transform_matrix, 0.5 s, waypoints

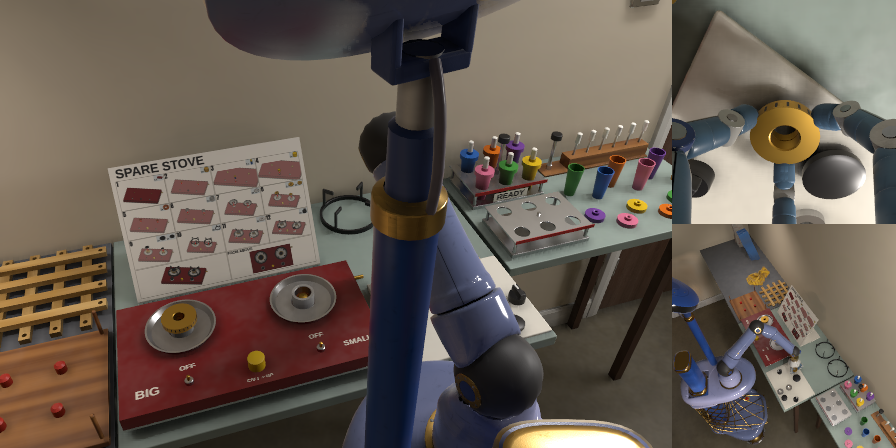R 520 59 35, -1 1 -100, 41 -91 -1, 46, tips 0 -30 146, 27 16 146, -27 16 146. Base. Camera -416 198 948, 78 2 -63, 2 -100 -1
matrix: 0.912 0.410 -0.009 0.520 0.410 -0.912 0.010 0.059 -0.004 -0.012 -1.000 0.035; gripper: 0.046; thumb: 0.000 -0.030 0.146; index: 0.027 0.016 0.146; middle: -0.027 0.016 0.146
base: 0.000 0.000 0.000

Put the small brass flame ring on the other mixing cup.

matrix: 0.912 0.410 -0.010 0.457 0.410 -0.912 0.007 0.223 -0.006 -0.010 -1.000 0.129; gripper: 0.031; thumb: 0.000 -0.020 0.143; index: 0.015 0.009 0.142; middle: -0.014 0.009 0.142
